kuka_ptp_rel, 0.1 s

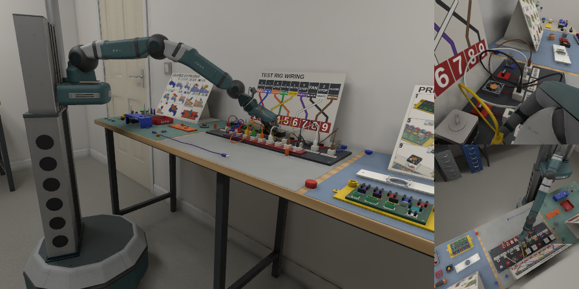R joints 30 75 47 12 50, 786 -375 49, 49 25 -84, 39 -92 -5, 4, tips 16 33 124, 16 60 126, 6 45 63. Torso joints 642. Base. Camera 167 -1319 297, 35 90 -27, 93 -36 3

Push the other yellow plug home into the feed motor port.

PTP_REL {A1 -0.05, A2 -0.09, A3 0.19, A4 -0.18, A5 0.03}
GRIP(0.0)
SET_thumb({thumb_x -0.9, thumb_y 1.5, thumb_z -0.4})
SET_index({index_x -0.3, index_y -2.4, index_z -1.1})
